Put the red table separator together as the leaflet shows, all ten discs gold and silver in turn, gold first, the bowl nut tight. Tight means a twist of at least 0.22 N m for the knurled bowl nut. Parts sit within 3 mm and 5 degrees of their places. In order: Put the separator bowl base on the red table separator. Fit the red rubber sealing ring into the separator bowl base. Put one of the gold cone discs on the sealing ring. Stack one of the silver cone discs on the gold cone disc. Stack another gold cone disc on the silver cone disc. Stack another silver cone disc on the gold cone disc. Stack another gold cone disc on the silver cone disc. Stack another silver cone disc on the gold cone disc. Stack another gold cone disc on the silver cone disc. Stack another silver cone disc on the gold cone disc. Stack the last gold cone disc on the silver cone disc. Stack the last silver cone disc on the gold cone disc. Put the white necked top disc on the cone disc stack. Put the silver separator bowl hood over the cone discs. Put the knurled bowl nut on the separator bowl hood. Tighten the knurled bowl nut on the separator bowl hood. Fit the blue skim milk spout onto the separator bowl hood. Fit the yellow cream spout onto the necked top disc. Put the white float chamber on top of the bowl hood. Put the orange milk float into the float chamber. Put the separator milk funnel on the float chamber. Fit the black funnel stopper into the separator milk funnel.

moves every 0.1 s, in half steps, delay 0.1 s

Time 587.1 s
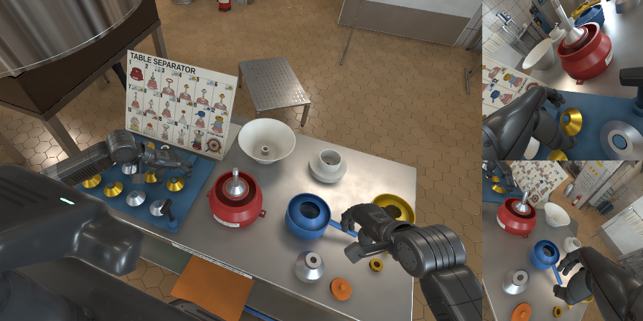C553 R565655312500600501488499599026t515526624i524567625m507567625r490541566l479540559e582611212 L448694378500600500407500463069t515496625i524412625m506412626r490460566l479461559e357657334

L500514500
hold
hold
hold
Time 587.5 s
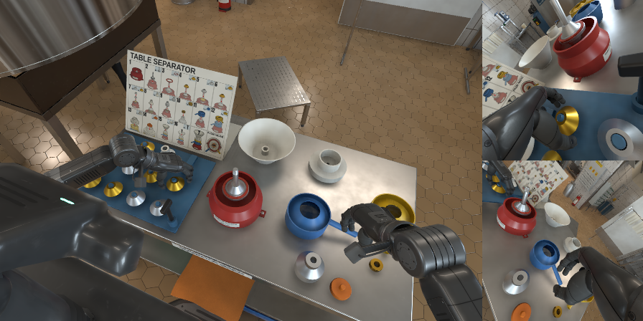C553 R565655312500600501488499599026t515526624i524567625m507567625r490541566l479540559e582611212 L448697378500600500407500463069t515496625i524412625m506412626r490460566l479461559e358658334

Lt500497500i500505500m500505500
L497498499
Lt500496500i500505500m500505500
Lt500497500i500503500m500503500
Lt500497500
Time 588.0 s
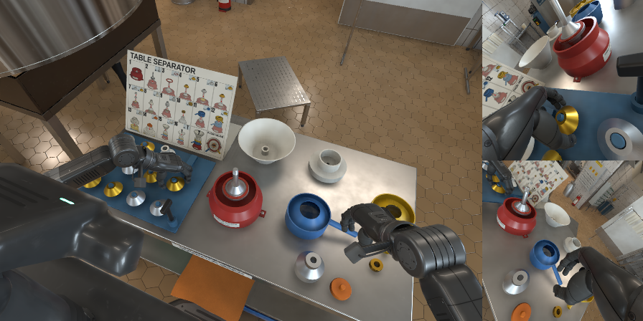C553 R565655312500600501488499599026t515526624i524567625m507567625r490541566l479540559e582611212 L448697378500600500407500463060t515492625i524417625m506417626r490460566l479461559e357658334

Lt500497500
Lt500501500
Lt500498500i500502500m500502499r500500499l500500499
Lr500500498l500500498
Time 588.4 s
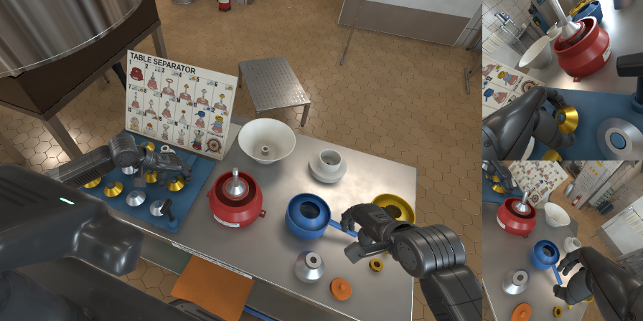C553 R565655312500600501488499599026t515526624i524567625m507567625r490541566l479540559e582611212 L448697378500600500407500463058t515491625i524418625m506418626r490460566l479461559e357658334

Lr500500497
Lm500502500
Lr500499498l500499499
hold
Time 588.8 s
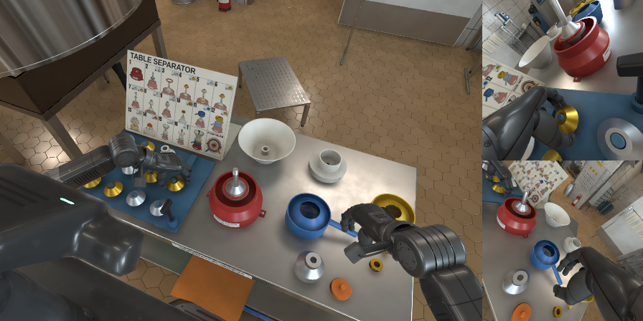C553 R565655312500600501488499599026t515526624i524567625m507567625r490541566l479540559e582611212 L448697378500600500407500463056t515490625i524419625m506420625r490460563l479461557e357658334

Lt500497500i500502500
hold
Lt500499500i500501500m500501500
Lt500501500i500499500m500499500
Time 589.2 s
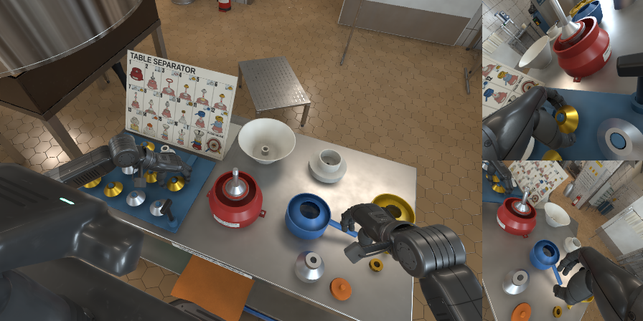C553 R565655312500600501488499599026t515526624i524567625m507567625r490541566l479540559e582611212 L448697378500600500407500463055t515490625i524420625m506421625r490459562l479460557e357658334

Li500498500
Lt500504500i500496500m500496500
Lt500506500i500492500m500492500r500500501l500500501
Lm500492500r500500502
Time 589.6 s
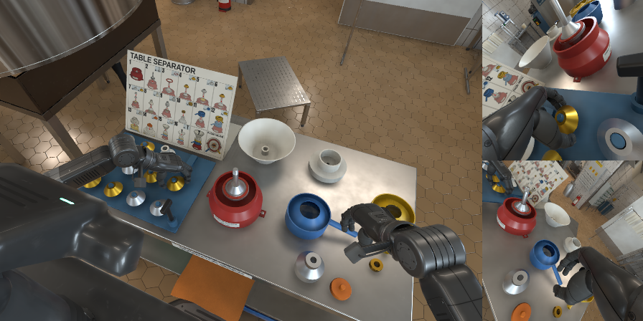C553 R565655312500600501488499599026t515526624i524567625m507567625r490541566l479540559e582611212 L448697378500600500407500463060t515492625i524417625m506418625r490459562l479460557e357658334

Lt500502500l500500502
Lr500500502
hold
Lr500501501l500501501
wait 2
Lt500497500i500505500m500505500
Ll501500500
